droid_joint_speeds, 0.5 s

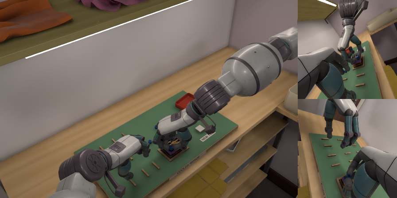R joints 97 39 -103 120 40 -53 56, 585 27 64, 0 -1 -100, 75 66 -1, 1, tips 24 43 133, 27 73 135, 8 55 83. L joints 51 61 -45 113 100 -43 -46, 595 172 96, 11 -32 -94, -31 89 -34, 62, tips 21 -17 153, 33 -99 154, 9 -99 154. Torso joints 501. Base. Camera 135 471 799, 61 -48 -63, -64 -77 -3

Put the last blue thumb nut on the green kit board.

[0.37, -0.08, -0.39, -0.25, 1.17, 0.70, -1.65, 1.00, 0.000, 0.003, -0.001, 0.000, -0.002, 0.000, 0.000, 0.002, -0.006, 0.00, 0.00, 0.00, 0.00, 0.00, 0.00, 0.00, 0.48, 0.000, 0.000, 0.000, 0.000, 0.000, 0.000, 0.000, 0.000, 0.000, -0.001, 0.000, 0.000, 0.000]
